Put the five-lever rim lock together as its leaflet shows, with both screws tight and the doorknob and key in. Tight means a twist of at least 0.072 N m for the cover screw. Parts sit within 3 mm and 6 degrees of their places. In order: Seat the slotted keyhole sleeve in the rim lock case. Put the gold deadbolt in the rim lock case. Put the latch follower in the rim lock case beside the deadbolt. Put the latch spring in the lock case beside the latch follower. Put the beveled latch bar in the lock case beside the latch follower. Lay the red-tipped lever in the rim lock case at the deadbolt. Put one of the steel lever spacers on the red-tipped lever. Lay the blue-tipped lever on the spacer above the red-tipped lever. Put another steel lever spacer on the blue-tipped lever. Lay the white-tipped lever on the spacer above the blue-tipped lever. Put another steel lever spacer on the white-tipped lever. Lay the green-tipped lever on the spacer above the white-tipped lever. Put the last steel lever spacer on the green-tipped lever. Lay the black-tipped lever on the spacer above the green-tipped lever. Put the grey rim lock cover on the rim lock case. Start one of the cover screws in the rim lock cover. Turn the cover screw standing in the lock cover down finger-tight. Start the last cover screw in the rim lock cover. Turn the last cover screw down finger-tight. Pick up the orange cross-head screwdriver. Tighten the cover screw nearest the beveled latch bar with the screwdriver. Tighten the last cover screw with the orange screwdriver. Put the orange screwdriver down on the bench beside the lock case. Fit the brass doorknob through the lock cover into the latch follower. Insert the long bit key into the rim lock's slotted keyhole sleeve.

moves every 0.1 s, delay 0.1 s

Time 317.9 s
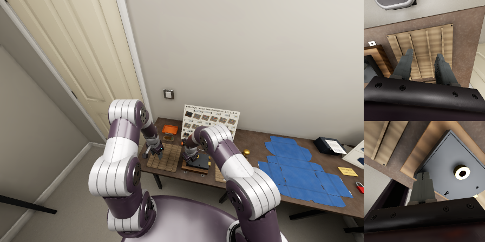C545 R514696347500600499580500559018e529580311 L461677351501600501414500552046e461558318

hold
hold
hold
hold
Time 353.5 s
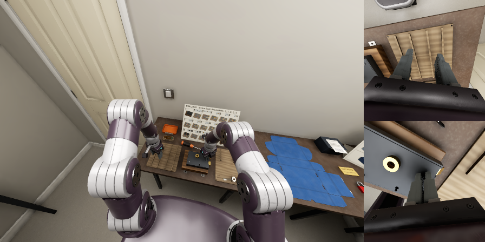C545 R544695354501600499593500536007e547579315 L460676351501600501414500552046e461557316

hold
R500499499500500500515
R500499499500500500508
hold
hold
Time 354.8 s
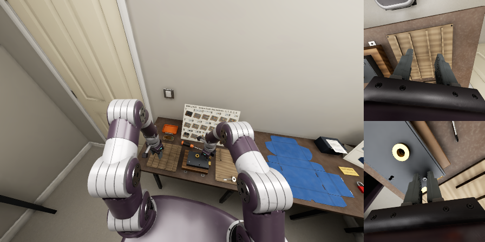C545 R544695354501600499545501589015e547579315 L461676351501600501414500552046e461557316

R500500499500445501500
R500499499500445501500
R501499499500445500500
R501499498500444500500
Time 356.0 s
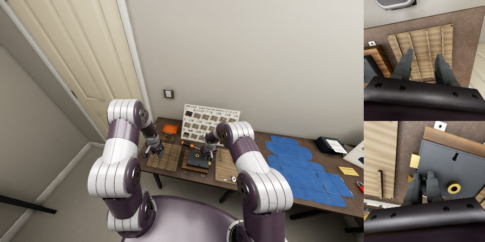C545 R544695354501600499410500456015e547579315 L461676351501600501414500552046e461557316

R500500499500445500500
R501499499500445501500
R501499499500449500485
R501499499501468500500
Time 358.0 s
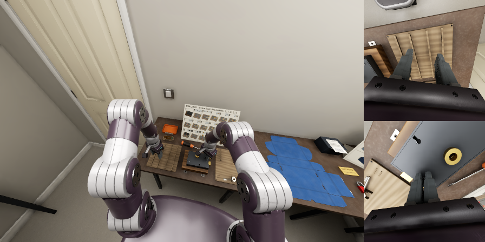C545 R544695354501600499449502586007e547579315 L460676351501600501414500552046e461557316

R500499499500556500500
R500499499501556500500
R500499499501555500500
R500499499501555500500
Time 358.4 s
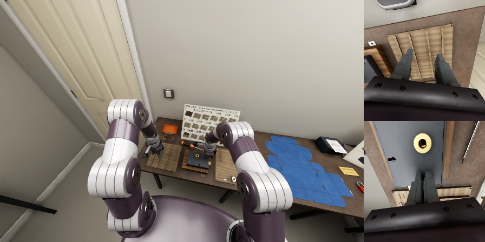C545 R544695354500600498530501596007e547579315 L461676351501600501414500552046e461557316

R500499499500556500500
R500499499500556500500
R500499499501552499500
R500499499501532499500
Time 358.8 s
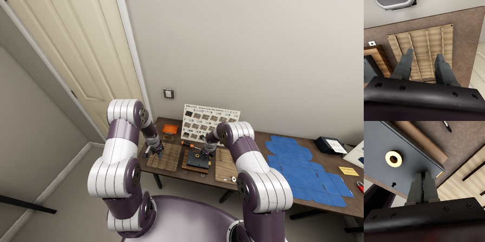C545 R544695354500600499590500544007e547579315 L460676351501600501414500552046e461557316

R500499499500511500500
hold
hold
R500499499500500500514
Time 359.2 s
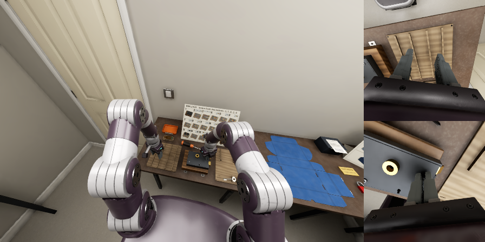C545 R544695354500600499594500535007e547579315 L460676351501600501414500552046e461557316

R500499499500500500508
hold
hold
R500499499500496500500
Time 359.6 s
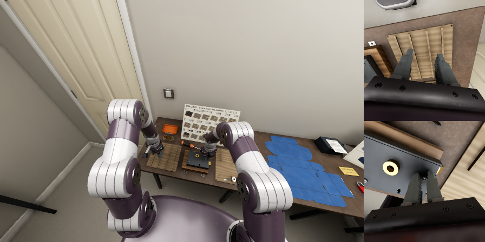C545 R544695354500600499594500535015e547579315 L461676351501600501414500552046e461557316

R500499499500477500500
R500499499500457500500
R501499499500447501500
R501499498500444501500
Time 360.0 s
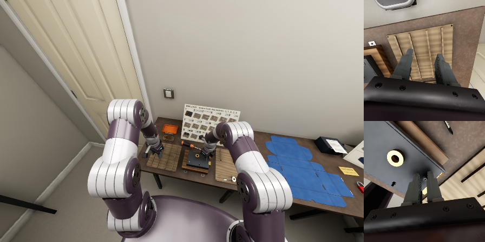C545 R544695354500600498562501578015e547579315 L461676351501600501414500552046e461557316

R501499498500445501500
R500499499500444500500
R500499499500444500500
R500499499500444500500
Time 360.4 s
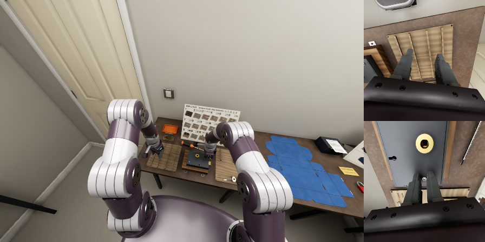C545 R544695354501600499484501599015e547579315 L461676351501600501414500552046e461557316

R501499499500445500500
R501500499500445500500
R501500499499445501500
R500499498499444501500
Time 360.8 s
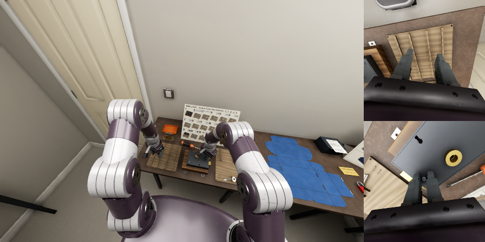C545 R544695354501600499417501555015e547579315 L461676351501600501414500552046e461557316

R500499499500444500500
R500499499500445500500
R500499499500445500500
R501499499500444500500
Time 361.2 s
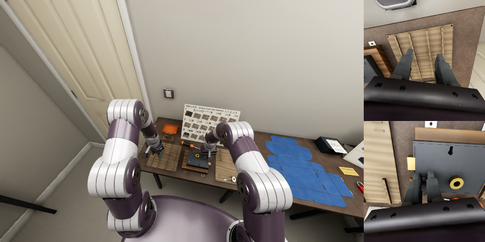C545 R544695354501600499403500476015e547579315 L461676351501600501414500552046e461557316

R501499499500444500500
R501499499500445500500
R500499499500445500500
R500499499500449500485
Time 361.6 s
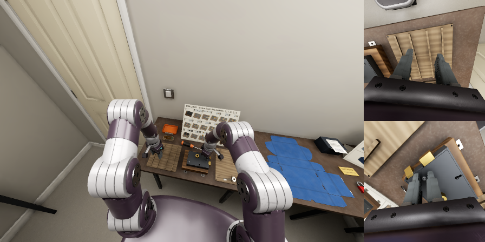C545 R544695354501600499452500412015e547579315 L461676351501600501414500552046e461557316

R500499499500467500500
R501499499500488500500
hold
R501499499500504500500
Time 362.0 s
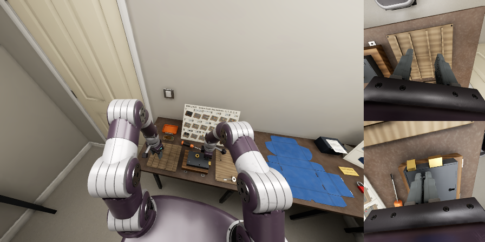C545 R544695354501600499480499402007e547579315 L461676351501600501414500552046e461557316

R501499499500524500500
R501499499500544500500
R501499499501553500500
R500499498501555500500
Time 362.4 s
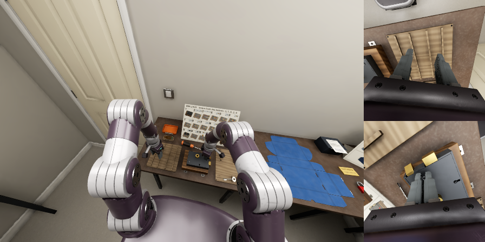C545 R544695354501600499432500427007e547579315 L461676351501600501414500552046e461557316

R500499498500555500500
R500499498500555500500
R500499498500556500500
R500499498500556500500
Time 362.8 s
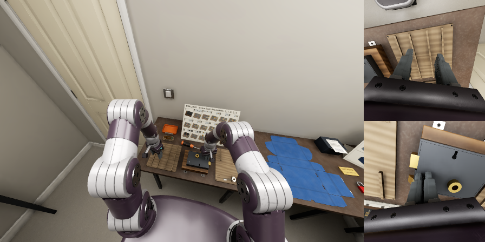C545 R544695354501600499400501501007e547579315 L460676351501600501414500552046e461557316

R500499498500555500500
R500499498500556500500
R500499498500555500500
R499499498500555500500
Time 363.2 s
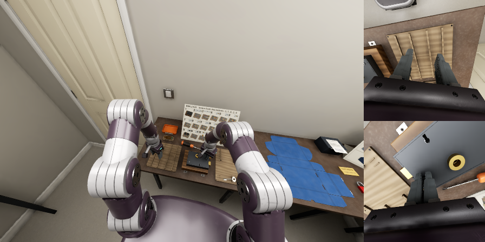C545 R544695354501600498433502574007e547579315 L460676351501600501414500552046e461557316

R499499498501556500500
R499499498501556500500
R499499499500556501500
R499499499500555501500
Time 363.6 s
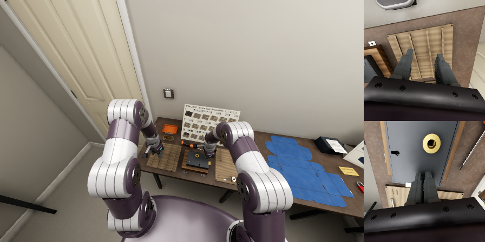C545 R544695354500600498510502600007e547579315 L460676351500600501414500552046e461557316

R499499499501555500500
R499499499501555499500
R499499499500555500500
R500499499500552500514
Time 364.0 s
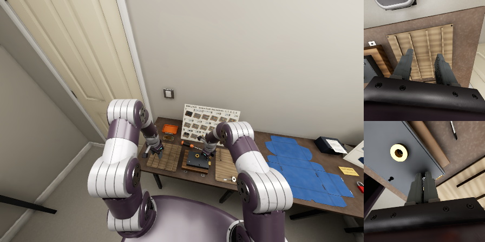C545 R544695354501600499580500561007e547579315 L460676351501600501414500552046e461557316

R500499499500533500508
R500499499501512500500
hold
hold
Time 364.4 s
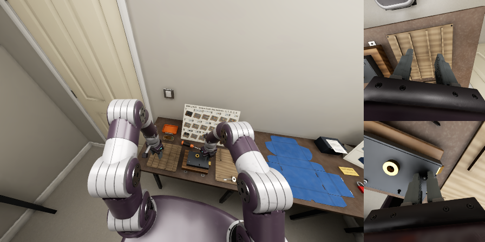C545 R544695354500600499594500534015e547579315 L461676351501600501414500552046e461557316

hold
hold
R503489497500498500500 L509502506499492498500
R506479495500494500500 L518504514498482496500
R509482494500479500500 L525506520497475494500
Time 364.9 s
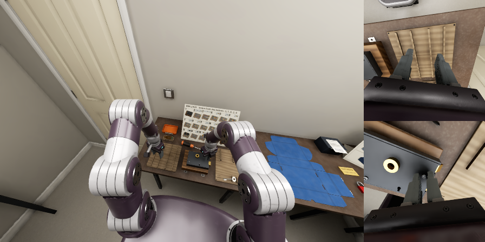C545 R545690354500600499592500538015e548575313 L464677354503600499409503541046e462559319

R512491493499463500500 L529507524497471493500
R515497492499456500500 L531508526496469492500
R516499492500455500500 L532509527495468492500
R517501491500455500500 L532508526494468493500
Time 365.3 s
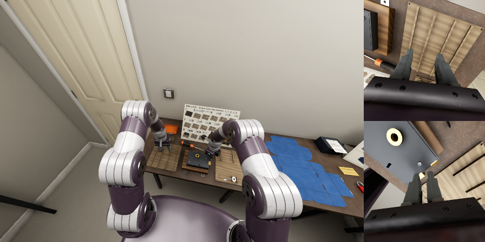C545 R551688351500600499554500584015e551572311 L477681366515599496401514496046e466567327

R517500490500454500500 L531507526493469493500
R517500490500454500500 L531507526492469492500
R517501490500455500500 L531508526491469493500
R518501491500454500500 L531508527490469493500
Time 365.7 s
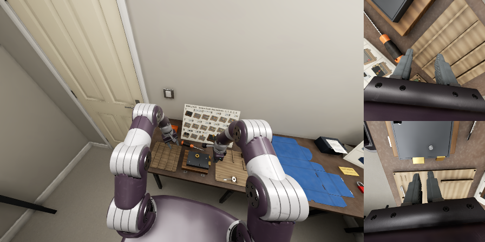C545 R558689347500600500489500599015e556571310 L489684377526596493415520451046e469577335

R517500491500454500500 L531508526489469494500
R517500490500455499500 L528508523489470494500
R517500490500455499500 L525509521488471494500
R517500490500454499500 L523511519489475495500
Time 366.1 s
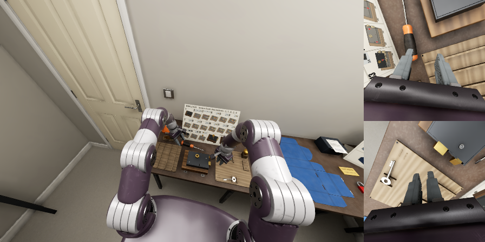C545 R565689343500600500429500570015e560570308 L501688388538592491447513416046e472589342

R516500491500456500500 L520514517491481496500
R513501492500464500500 L514516512495489497500
R509501494500474499500 L508516507
R505499496500486499500 L503510503
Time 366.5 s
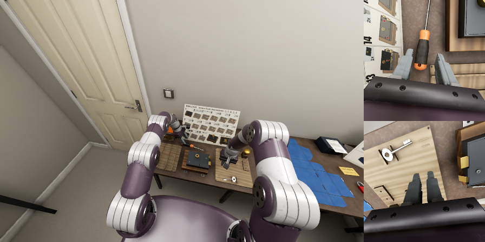C545 R571690340500600500403500524015e564570307 L507695393543590489463507407046e474601345

L501503500501499500500
hold
hold
hold
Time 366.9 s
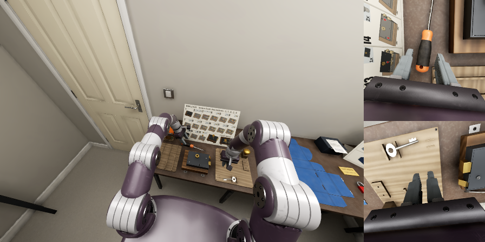C545 R571690340500600500402500520015e565570307 L508696394543590490464507407046e474602345

hold
hold
R499500499
hold
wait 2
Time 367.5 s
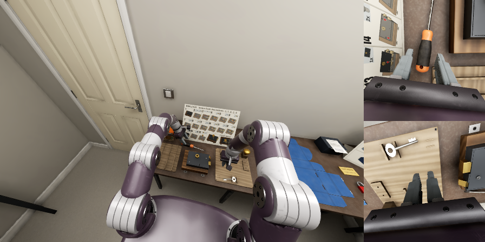C545 R571690340500600500402500520015e564570307 L508696394543590490464508407046e474602345

L499504500
L498510500500499500500
L499513500
L499512499
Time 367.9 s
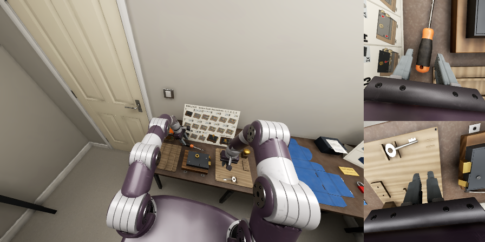C545 R571690340500600500402500520015e564570307 L508700394543590490464507407046e474606346

L500511499
R500499499 L500512499
L500511499
L500509498
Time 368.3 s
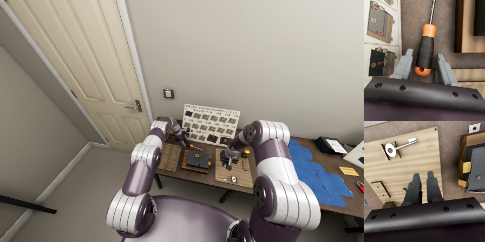C545 R571690340500600500402500520015e564570307 L508706394543590490464507407046e474611346

L500505499
hold
hold
L499499498501500500474
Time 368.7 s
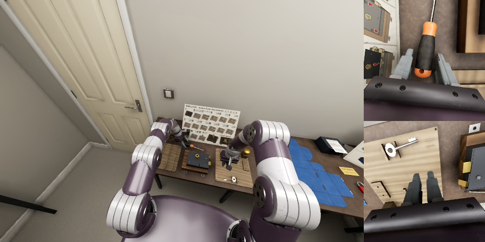C545 R571690340500600500402500520015e564570307 L508707394543590491464507407046e474612346

hold
L500498499
hold
hold
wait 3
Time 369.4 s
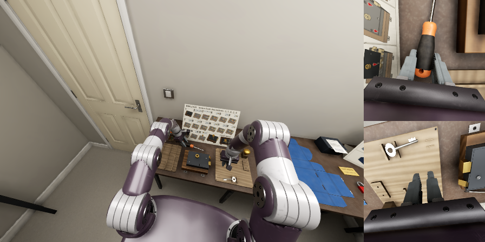C545 R571690340500600500402500520015e564570307 L508707394543590491464508407032e474611346

L500498499
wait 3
L500486499
R500500499 L500472499
L500456497
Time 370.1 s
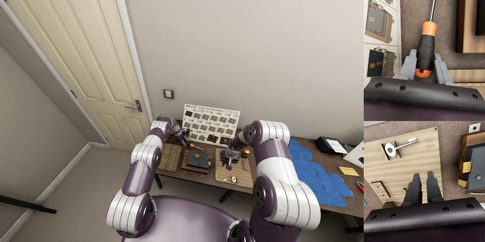C545 R571690340500600500402500520015e564570307 L508701394543590492465509407032e474606345

L501448494500501500500
L503453491502507501500
L503464489505514502500
L503474487509520504500
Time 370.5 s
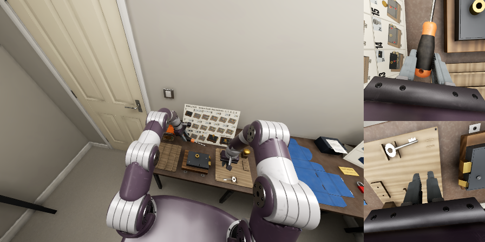C545 R571690340500600500402500520015e565570307 L508684392542591492458511410032e474592343

L504478487511525505500
L504480485511528505500
L505481483511529505500
L505481483511529506500
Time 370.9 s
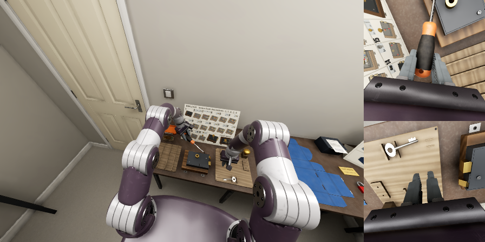C545 R571690340500600500402500520015e564570307 L510674386531595494424521438032e479578336

L505481482509529506500
L505481482508529506500
L505482482507529507500
L505482482507529507500
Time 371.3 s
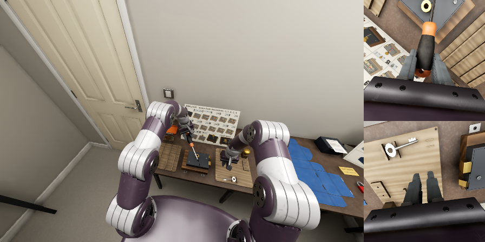C545 R571690340500600500402500520015e564570307 L512668380521598496405519474032e482571330

L505481482506530507500
L505481482505530507500
L504481483504530507500
L504481483503530508500
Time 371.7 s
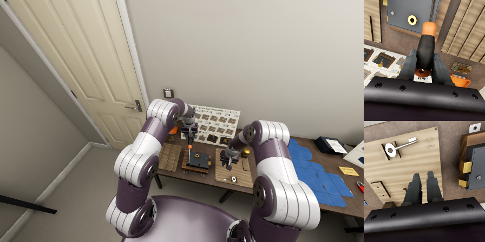C545 R571690340500600500402500520015e564570307 L515659372507600499403507524032e487562321

L505482485504528507500
R499500499 L507485491512518499500
L508488497521507490500
L508487499525502485500
